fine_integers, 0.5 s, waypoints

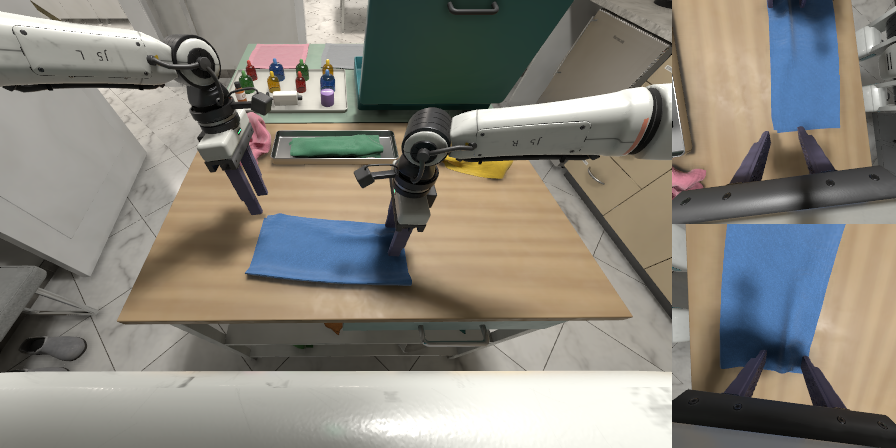R 437 -127 835, 0 0 -100, 100 -3 0, 64. L 493 167 899, -14 -14 -98, -99 0 14, 50. Base. Head 0 55. Camera 142 0 1309, 57 0 -82, 0 -100 0
43727,-12706,83540,22544,21874,-3,6365,49326,16700,89873,20951,-20671,-12,5023,0,0,0,-13,9615

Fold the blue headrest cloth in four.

44230,-11983,86865,22533,21881,25,6375,49373,16690,89852,20949,-20669,-16,5023,-6,1,0,-10,9614
